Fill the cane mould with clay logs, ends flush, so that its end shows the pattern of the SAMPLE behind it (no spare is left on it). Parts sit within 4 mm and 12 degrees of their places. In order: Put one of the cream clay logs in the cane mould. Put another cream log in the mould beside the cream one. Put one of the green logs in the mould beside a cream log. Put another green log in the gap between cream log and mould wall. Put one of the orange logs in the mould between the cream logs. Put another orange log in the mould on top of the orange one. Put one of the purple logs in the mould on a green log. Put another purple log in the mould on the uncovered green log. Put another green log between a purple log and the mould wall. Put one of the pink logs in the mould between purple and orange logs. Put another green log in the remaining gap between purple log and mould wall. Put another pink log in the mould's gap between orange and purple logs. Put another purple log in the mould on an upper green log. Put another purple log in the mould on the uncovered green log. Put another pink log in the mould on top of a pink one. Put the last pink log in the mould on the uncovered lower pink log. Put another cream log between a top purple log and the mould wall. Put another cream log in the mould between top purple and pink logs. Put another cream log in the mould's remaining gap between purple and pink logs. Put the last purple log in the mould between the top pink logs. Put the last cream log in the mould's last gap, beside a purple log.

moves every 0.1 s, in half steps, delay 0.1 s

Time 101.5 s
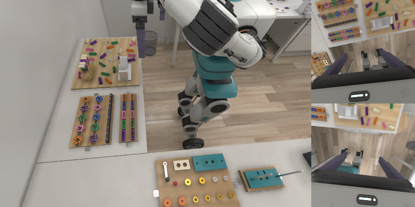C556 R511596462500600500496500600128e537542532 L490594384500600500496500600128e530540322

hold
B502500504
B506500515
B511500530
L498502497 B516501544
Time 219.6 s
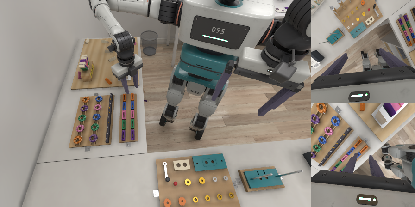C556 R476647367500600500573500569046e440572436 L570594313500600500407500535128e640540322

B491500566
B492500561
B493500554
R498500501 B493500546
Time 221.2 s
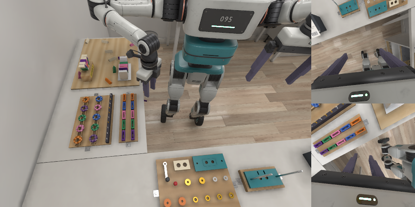C556 R498647370500600500551500586046e445572419 L602594342500600500400500509128e670540371

B437501486
B434501485
B433501484
B433501484
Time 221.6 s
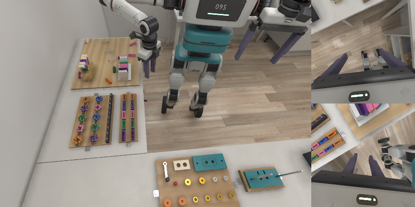C556 R497647402500600500555500584046e447572453 L601594370500600500401500513128e669540395

B435501485
B439501486
B444501487
B450501488
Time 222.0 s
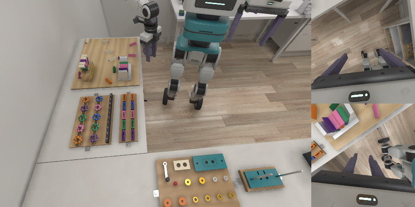C556 R498647434500600500558500581046e450572488 L600594397500600500402500518128e670540419

B457500490
B465500492
B474500494
B483500496
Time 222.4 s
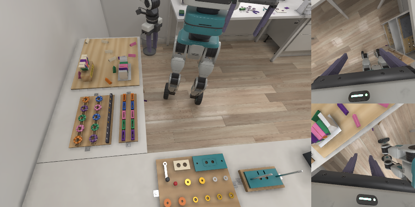C556 R500647454500600500561500579046e454572512 L600594415500600500402500520128e671540436

hold
hold
hold
hold
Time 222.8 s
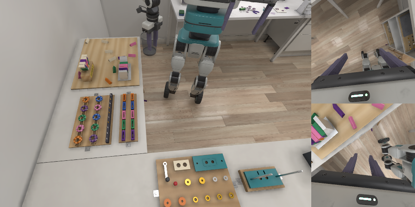C556 R500647457500600500561500579046e454572517 L601594417500600500402500521128e671540440

hold
hold
hold
hold
R502500496499502498500
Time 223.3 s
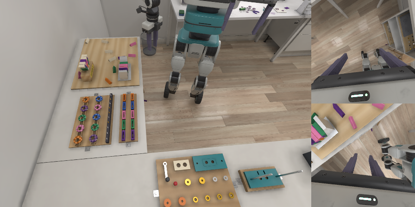C556 R500647457500600500561500579046e454572517 L601594417500600500402500521128e671540440

R510502486499506496500
R521504470499510491500
R533504452497516485500
R546504436496522479500e509506456
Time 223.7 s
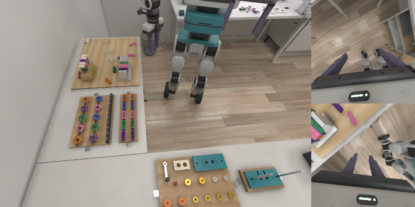C556 R503647452505600499566497575046e455572514 L601594417500600500402500521128e671540440

R561506419497528473500e511514445
R579506402497536466500e518520433
R596504388498542461500e524526427
R611502378498546453500e530540422
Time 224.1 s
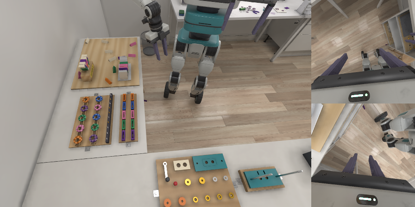C556 R516648437523597495578485561046e458574501 L601594417500600500402500521128e671540440

R623498371501550447500e537554425 Le500498500
R629494364505556439500e544562425
R628490360512562435500e551574432
R620490358519566430500e560586439
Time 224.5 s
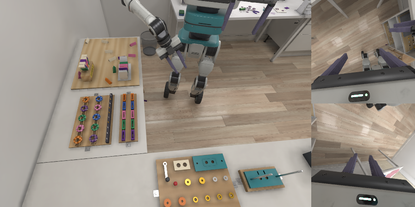C556 R546648405558579481581446523046e466585484 L601594417500600500402500521128e671540440

R604496364524568427500e564592452
R582506371529570428500e568594465
R557520380535570429500e569592478
R535538393537568432500e570588487
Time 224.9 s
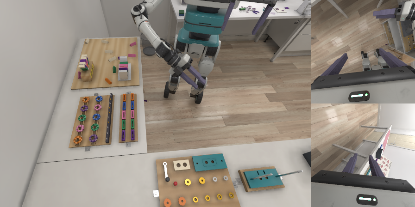C556 R567648376578548459540412474046e481604472 L601594417500600500402500521128e671539440

R514556409538564439500e570582497
R500570431539560443500
R491578451537554451500
R488578467532544462500
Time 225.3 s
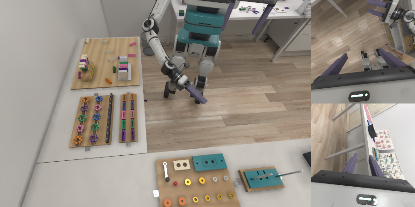C556 R570659360573530438487418444046e497622470 L601594417500600500402500521128e671540440

R487568480526536471500
R491554489520526480500
R495532496511514488500
R497514499504506495500
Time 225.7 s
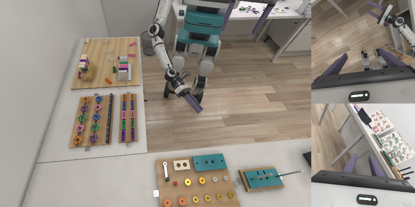C556 R568675355560529426451440437046e506630472 L601594417500600500402500521128e671540440

hold
hold
R500500500
R496502501502502499500
R487512502506510491500
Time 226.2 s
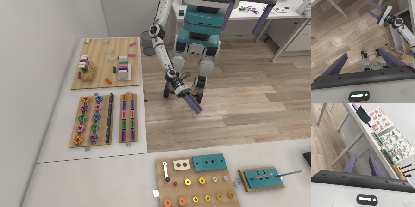C556 R568676355560529425450441437046e507631473 L601594417500600500402500521128e671540440

R472530504514520481500
R451548509522530471500
R432566516528540460500
R412592530536552452500
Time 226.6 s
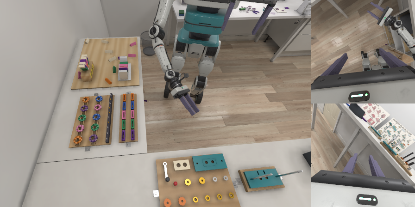C556 R561682355552529420434455440046e506634477 L601594417500600500402500521128e671540440

R392620550542562448500
R378644576546570443500
R368666609552578441500
R366682646557584441500
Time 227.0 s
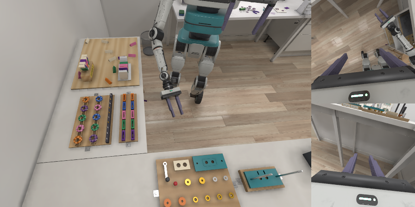C556 R538707366527540412404503472046e506645490 L601594417500600500402500521128e671540440

R375688684558586442500
R388686718558588447500
R406672745559590451500
R430648760558588454500
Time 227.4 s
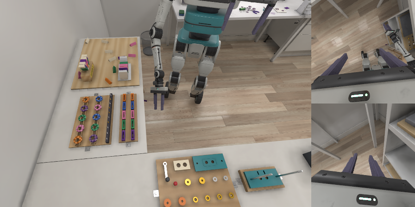C556 R513743399501568426415539535046e506653511 L601594417500600500402500521128e671540440

R453620762556582461500
R471592750551574469500
R487566727544566473500
R497542694539558479500
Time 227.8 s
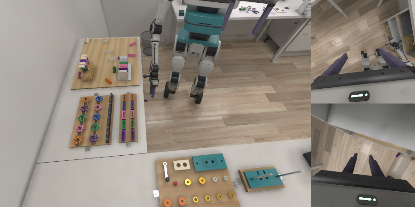C556 R498775463491595471478527594046e506654532 L601594417500600500402500521128e671540440

R503524656532546483500
R507512615524534489500
R504506574514520493500
R503502534508510497500
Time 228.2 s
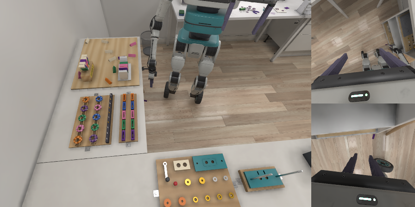C556 R498782499499600497517503599046e507653544 L601594417500600500402500521128e671540440

hold
hold
hold
hold
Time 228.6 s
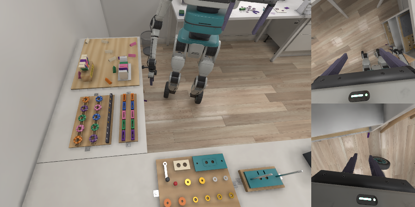C556 R499782503500600500521500598046e508653545 L601594417500600500402500521128e671540440

hold
R501500497
hold
hold
hold
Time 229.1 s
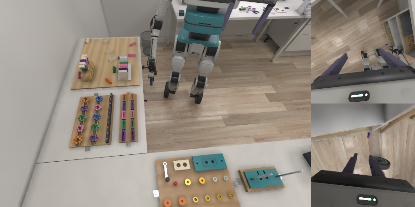C556 R499782503500600500521500598046e508653545 L601594417500600500402500521128e671540440

R499502498 L500502500
R500506500e491504497 L500506500
R500514500e492510498 L500514500e500514500
R498520501e497520502 L500520500e500522500
R500526500e499528503 L500526500e500528500
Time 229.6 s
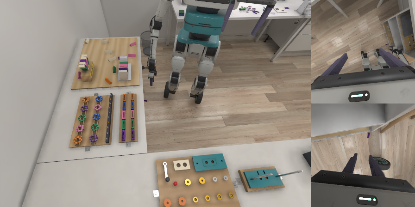C556 R498784503499600500521500598046e507654544 L601595417500600500402500521128e671541440

R500534500e499534503 L500534500e500534500
R500540500e500540500 L500540500e500540500
R500546500e502542496 L500544500e502544499
R500550500e503544491 L500550500e502546499
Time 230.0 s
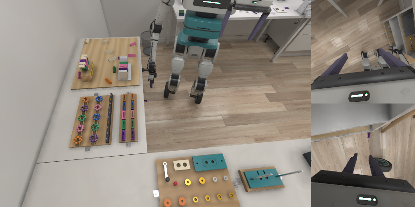C556 R498791503500600500521500598046e507661544 L601603417500600500402500521128e671549440

R500550500e503544491 L500552500e502544499
R501544502e501542497 L500544500e500542500
R502538499e499540503 L500538500e500540500
R500538500e499540503 L500538500e500540500
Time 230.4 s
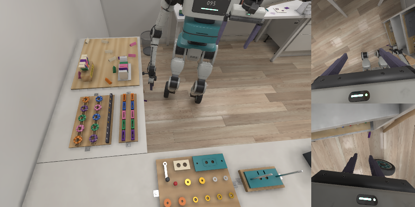C556 R499802503500600500521500598046e507671542 L601614417500600500402500521128e671558439

R499540498e500540500 L500540500e500540500
R499542498e502540499 L500542500e500540500
R500542500e501542497 L500542500e500542500
R500540500e498540501 L500540500e500540500
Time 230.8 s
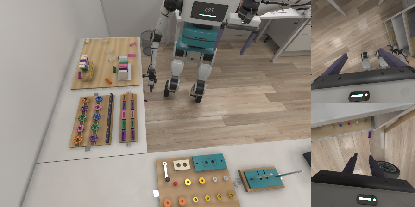C556 R499811503500600500521500598046e507680542 L600623417500600500402500521128e671567439

R498542501e500540500 L500540500e500542500
R498540501e501540502 L500540500e500542500
R500538500e499540503 L502540499e500540500
R500538500e498540504 L500538500e500538500
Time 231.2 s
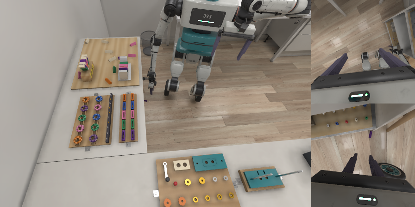C556 R498820503500600500521500598046e507689542 L600632417500600500402500521128e671577439

R500542500e500542500 L500540500e500540500
R500542500e500542500 L500540500e500542500
R502542499e500542500 L500544500e500542500
R500540500e499540503 L500542500e500542500
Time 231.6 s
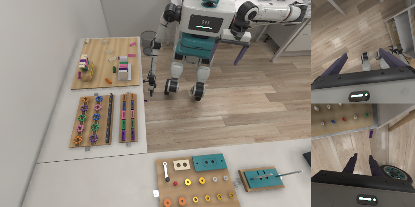C556 R498829503500600500521500598046e507698542 L601641417500600500402500521128e671586439

R500542500e500542500 L500542500e500542500
R500540500e500540500 L500540500e500542500
R502542499e502540499 L500542500e500540500
R500540500e500540500 L500540500e500540500
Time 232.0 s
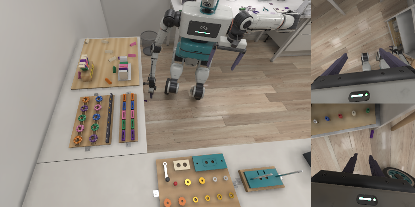C556 R498837503500600500521500598046e507708543 L601649417500600500402500521128e671595439

R500540500e500540500 L500540500e500540500
R498538501e499538503 L500538500e500540500
R500538500e499540503 L500538500e500540500
R500540500e498540501 L500538500e500540500
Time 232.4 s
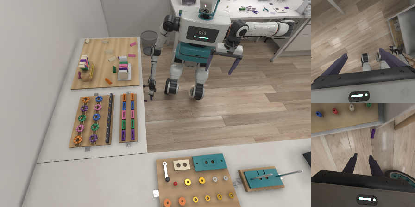C556 R499847503500600500521500598046e507717543 L601659417500600500402500521128e671604439

R500542500e499542498 L500542500e500540500
R500542500e502542499 L500544500e500542500
R500542500e502542499 L500542500e500542500
R500540500e499540503 L500538500e500540500
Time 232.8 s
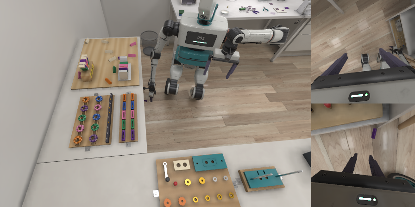C556 R498856503500600500521500598046e507726542 L601668417500600500402500521128e671613439

R500540500e498540501 L500540500e500540500
R500540500e500540500 L500542500e500540500
R500540500e500540500 L500540500e500540500
R500536500e499538506 L500534500e500538500
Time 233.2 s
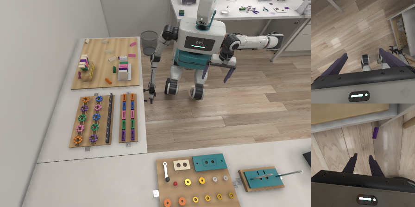C556 R498865503500600500521500598046e507735543 L601677417500600500402500521128e671622439

R500530500e496536512 L500528500e498536501
R500522500e496528512 L500522500e498528501
R501514502e499518506 L500516500e498518501
R500508500e500508500 L500508500
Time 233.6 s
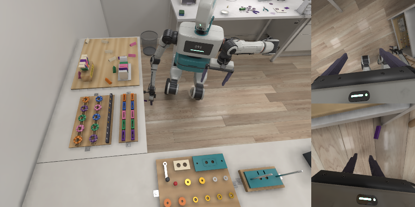C556 R499872503500600500521500598046e507742544 L601683417500600500402500521128e671630440

Re501502497 L500504500
hold
hold
hold
R481504508502496511494
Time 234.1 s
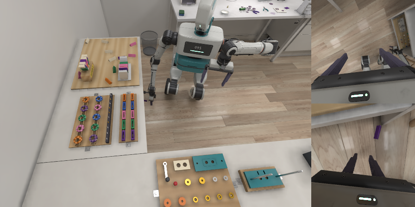C556 R499873503500600500521500598046e507743544 L601685417500600500402500521128e671631440

R463506517504494524500
R458508523504494528500
R458508530505494526500
R457506536504494521500
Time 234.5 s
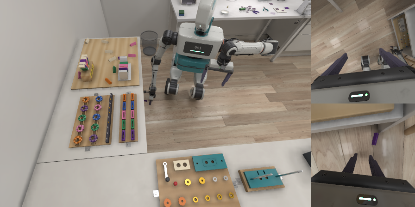C556 R492874506486599502517500598044e509744545 L601685417500600500402500521128e671631440

R457506543504494521500
R456506546503494522500
R460506545501494519500
R477504527501496512500
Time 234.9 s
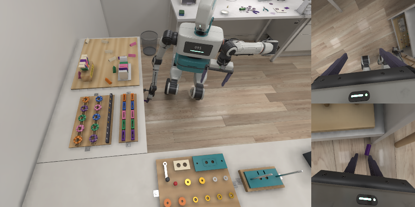C556 R482875515470595504513500599040e512745546 L601685417500600500402500521128e671631440

hold
hold
hold
R494516502
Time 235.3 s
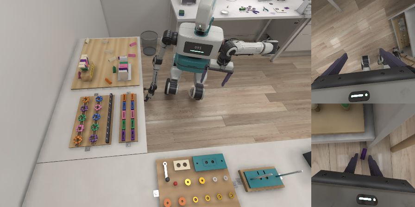C556 R480876518465594503511500599040e513745547 L601685417500600500402500521128e671631440

R489530505
R492528503
R498520501
hold
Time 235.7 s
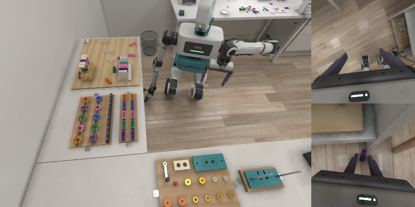C556 R478880519465594503511501599040e514747539 L601685417500600500402500521128e671631440

R500504500
hold
hold
hold
